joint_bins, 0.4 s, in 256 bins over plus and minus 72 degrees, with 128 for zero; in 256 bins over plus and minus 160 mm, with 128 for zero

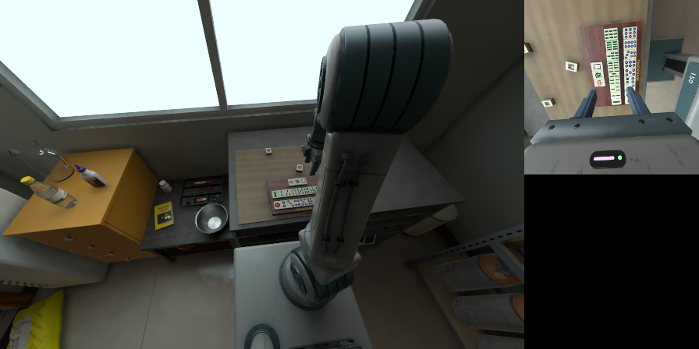R joints -17 12 -35 125 10 46 64, 422 -96 205, 0 1 -100, -100 -2 0, 56. Torso joints 532. Base. Camera -2 142 736, 61 -7 -79, -11 -99 0

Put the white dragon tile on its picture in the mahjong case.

done
